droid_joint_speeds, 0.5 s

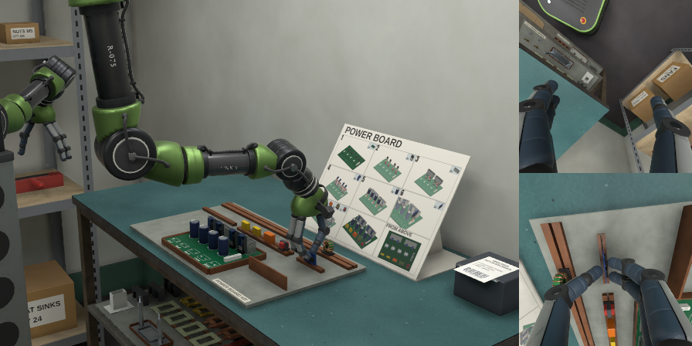R joints 25 -1 88 9 -47 166, 484 -394 51, 0 0 -100, -97 25 0, 7, tips 0 -13 145, 12 12 147, -12 12 147. L joints 25 -13 120 -41 -100 -105, 324 411 175, 0 0 -100, -35 94 0, 126, tips 0 75 145, 12 -74 147, -12 -74 147. Torso joints 786. Base. Camera -685 -1256 654, 73 63 -28, 65 -76 0

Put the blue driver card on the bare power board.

[0.00, 0.00, 0.00, 0.00, 0.00, 0.00, 1.00, 0.000, 0.007, -0.001, 0.000, -0.006, -0.001, 0.000, -0.005, -0.001, 0.00, 0.00, 0.00, 0.00, 0.00, 0.00, 0.00, 0.000, 0.000, 0.000, 0.000, 0.000, 0.000, 0.000, 0.000, 0.000, 0.000, 0.000, 0.000, 0.000]
